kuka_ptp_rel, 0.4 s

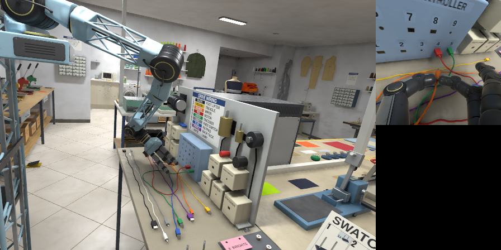R joints 23 102 34 107 19 -89 45, 647 19 78, 68 -41 -60, -35 -91 23, 4, tips 0 -17 161, 30 95 176, 0 10 160, -30 108 170. Torso joints 949. Base. Camera 230 -982 565, 43 87 -24, 90 -41 11

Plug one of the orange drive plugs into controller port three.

PTP_REL {A1 -3.66, A2 -1.17, A3 -5.79, A4 0.23, A5 -6.45, A6 1.19, A7 -4.28}
GRIP(0.0)
